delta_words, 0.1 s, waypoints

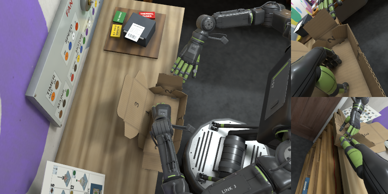R 197 1147 620, -13 96 -23, -47 -26 -84, 28, tips 54 104 74, 27 143 97, 4 152 104, -18 145 98, -39 120 89. L 87 1156 392, 0 100 1, -6 1 -100, 53, tips 14 -13 123, 20 -81 125, 4 -81 125, -12 -82 122, -27 -84 109. Base. Camera 1973, 1 92 39, 100 -1 0

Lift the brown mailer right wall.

R left 40 up 30 near 15 tipaway 2 ccw 12 tipright 1 open 3t502499500i500500500m500504496r500500500l499502497 L right 2 down 10 near 3 tipaway 0 open 1t501501500i501502500m500500500r500500500l500500500 B500500500
